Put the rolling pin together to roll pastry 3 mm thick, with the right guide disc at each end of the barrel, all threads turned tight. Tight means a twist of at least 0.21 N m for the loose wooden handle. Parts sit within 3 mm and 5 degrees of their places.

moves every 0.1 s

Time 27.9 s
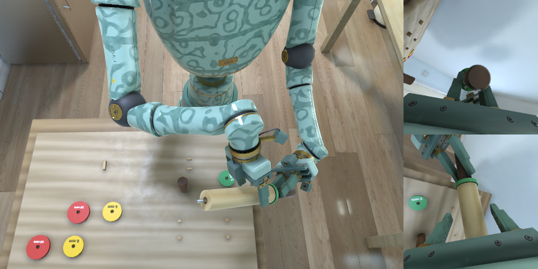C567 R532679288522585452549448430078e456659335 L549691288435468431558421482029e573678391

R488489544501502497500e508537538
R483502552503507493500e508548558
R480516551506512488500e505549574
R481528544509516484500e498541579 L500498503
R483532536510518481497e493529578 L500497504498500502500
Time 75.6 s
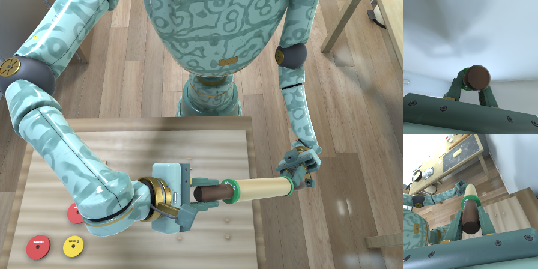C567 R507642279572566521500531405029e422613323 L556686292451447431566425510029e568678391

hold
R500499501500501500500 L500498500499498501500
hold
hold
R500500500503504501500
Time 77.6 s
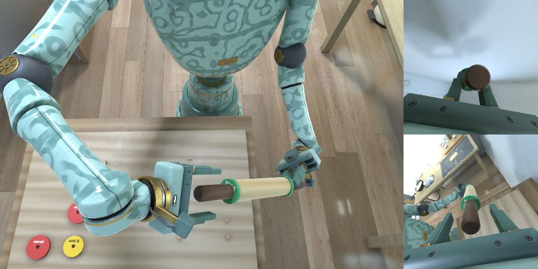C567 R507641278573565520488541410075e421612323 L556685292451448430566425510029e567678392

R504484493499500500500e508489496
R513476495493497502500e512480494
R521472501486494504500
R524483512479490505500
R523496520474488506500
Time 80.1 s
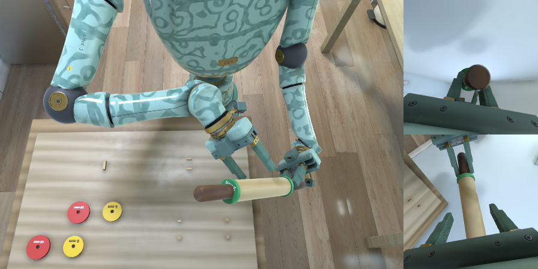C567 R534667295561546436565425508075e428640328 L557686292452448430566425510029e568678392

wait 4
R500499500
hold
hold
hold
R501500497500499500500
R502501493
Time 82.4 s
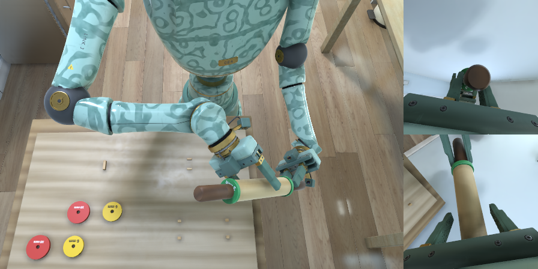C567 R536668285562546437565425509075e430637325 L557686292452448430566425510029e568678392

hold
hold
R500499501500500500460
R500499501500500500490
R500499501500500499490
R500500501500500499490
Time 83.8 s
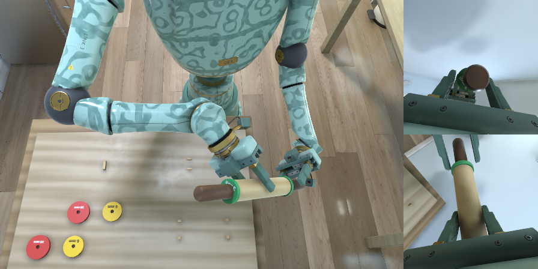C567 R536668285562546437565425508044e430637326 L557685292451448430565425510060e568678392

hold
L501501503
L503503507
R499500499502501499500 L506507515
R497503496506504498500 L509512525
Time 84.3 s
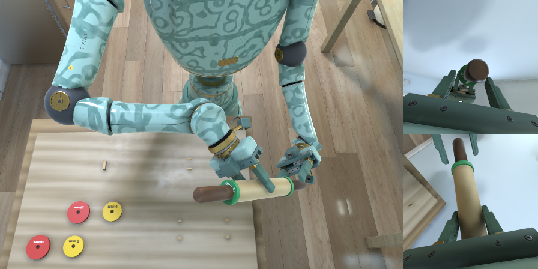C567 R536669284562547437564424506044e430637326 L558688296452448430566425510060e568679394

R494506493512507496500 L509512530
R492509492516510495500 L507511528
R490510492518511494500 L505508523
R488511493519511494500e497497500 L504506519
R486511494519511494500e495494499 L503505516
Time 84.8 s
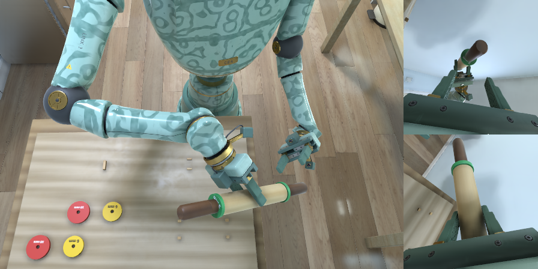C567 R532674280557559442556421475044e429637326 L561692308451448430566425510060e568683405

R486511495519511494500 L502504514
R485512497519511495500 L502503511
R484512498519511495500 L502503509
R483512499519511494500 L501502507
R482512501519511494500 L501501506
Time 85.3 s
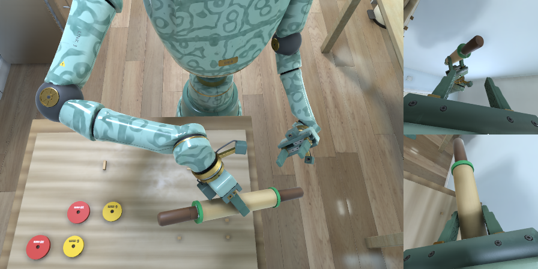C567 R524681279554571455539431439044e426636326 L562694313451448430566425510060e568684409

R480513502519511494500
R480514504520511494500 L500500502
R479514504520511494500
R477514505519511495500
R475516507519511495500
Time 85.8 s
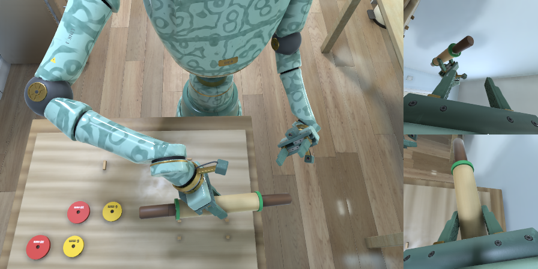C567 R512689280555579472516458411044e420635329 L562695314451448430566425510060e568684410

R474517510519511494500
R471519511519511494500
R468521513519511495500
R466523516518510495500
R465526518516508496500
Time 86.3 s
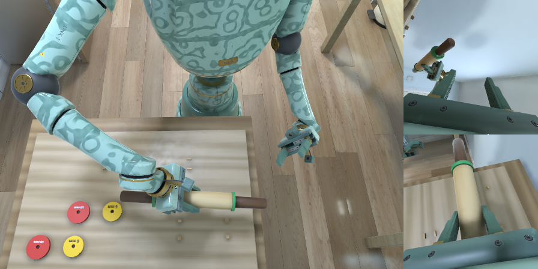C567 R496701287560580489494490401044e410637336 L562695314451448430566425510060e568684410

R467527517512506497500
R469528516507504498500
R474527515503502499500
R479526512
R486523509
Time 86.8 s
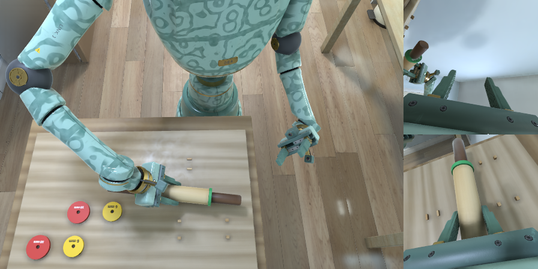C567 R483716294561579493489499401044e404640344 L562695314451448430566425510060e568684410

R491519505
R496514503
R498509502
R499504501
hold
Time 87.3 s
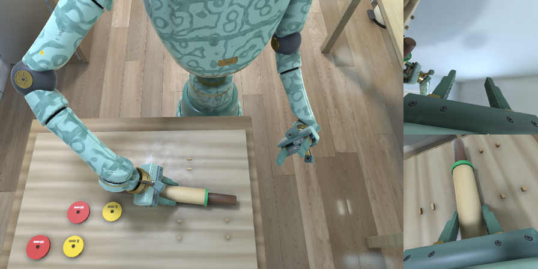C567 R481722295561579493489499401044e404643345 L562695314451448430566425510060e568684410

hold
R500499501
hold
R500499501501500500524
hold
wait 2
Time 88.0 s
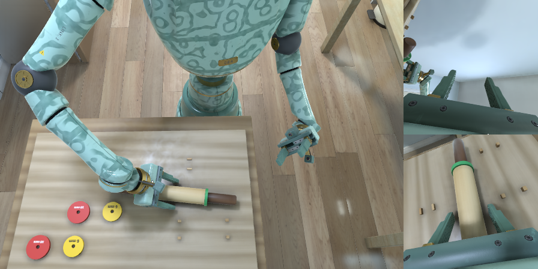C567 R481722295561579494489500401068e404643345 L562695314451447430566425510060e568684410

R500497500
R500492500
R499484500e494488499
R498474501
R495466501
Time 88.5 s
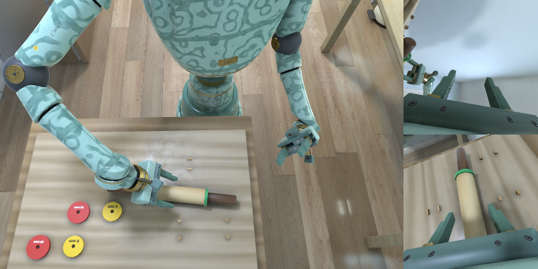C567 R480713295561579493489500401068e402639345 L562695314451447430566425510060e568684410

R489462502
R483461502
R479461502
R480467502
R485477502
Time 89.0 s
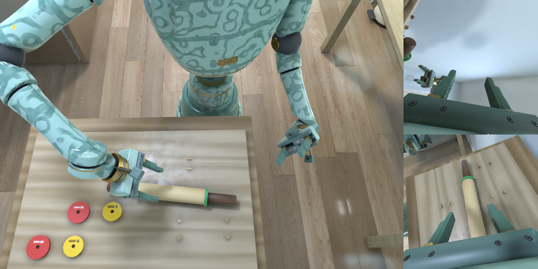C567 R471695296561579493489500401068e393627350 L562695314451447430566425510060e568684410

R491487501
R497494500
hold
hold
hold
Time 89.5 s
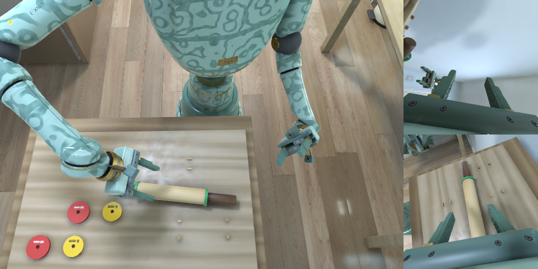C567 R470693296561579494490500401068e391625351 L562695314451448430566425510060e568684410

hold
hold
R500500501
hold
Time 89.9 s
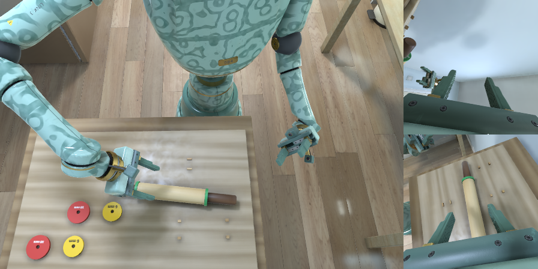C567 R470693296561579494490500401068e391625351 L562695314451447430566425510060e568684410

hold
hold
hold
hold
hold
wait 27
done
